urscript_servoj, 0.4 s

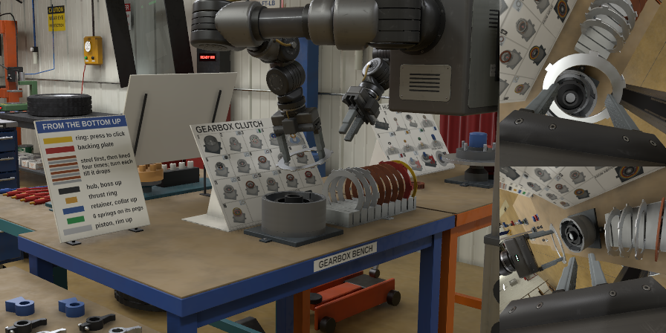R joints 96 41 -115 123 -28 2 -12, 439 -81 1060, 0 67 -74, -1 -74 -67, 22. L joints 91 27 -101 117 -62 -2 105, 441 89 1016, -3 -30 -95, -95 -27 12, 87. Torso joints 849. Camera -720 1420 1268, 71 -69 -16, -70 -71 0
servoj([1.6783, 0.7095, -1.9985, 2.1398, -0.4960, 0.0269, -0.2078]) # right
rq_move(203) # right
servoj([1.5803, 0.4660, -1.7669, 2.0342, -1.0894, -0.0403, 1.8388]) # left
rq_move(53) # left
set_torso([0.849])

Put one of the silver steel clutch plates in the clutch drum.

servoj([1.8129, 0.6066, -2.0635, 2.1503, -0.7617, 0.0130, -0.0761]) # right
servoj([1.6338, 0.3422, -1.8603, 1.9993, -1.2251, -0.0446, 1.7132]) # left
rq_move(1) # left
set_torso([0.847])
